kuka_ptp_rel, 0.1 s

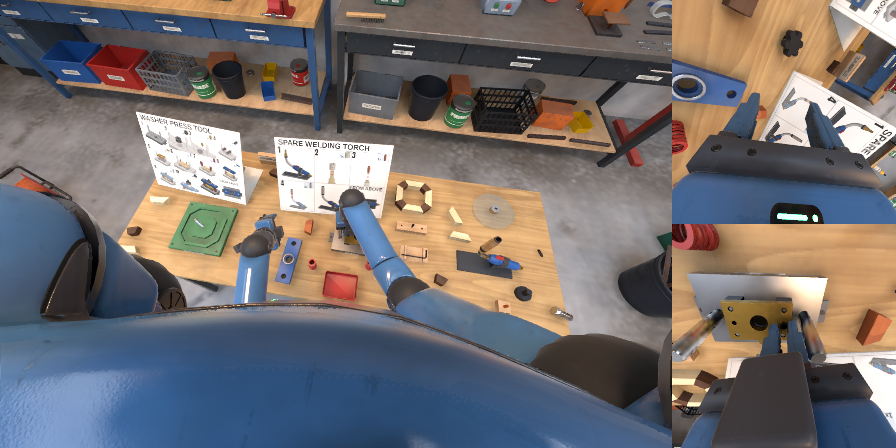R joints -31 19 67 0 -85 -161, 477 28 64, 0 0 -100, -21 98 0, 14. L joints 11 -24 116 0 -52 -80, 422 282 137, 63 12 -77, 71 31 63, 65. Torso joints 838. Base. Camera 91 10 923, 43 7 -90, 17 -99 0

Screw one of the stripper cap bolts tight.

R: PTP_REL {A1 0.09, A2 0.24, A3 -0.47, A4 0.06, A5 0.05, A6 0.19}
R: GRIP(0.0)
L: PTP_REL {A1 -0.07, A2 0.04, A3 -0.03, A4 -0.07, A5 -0.02, A6 0.09}
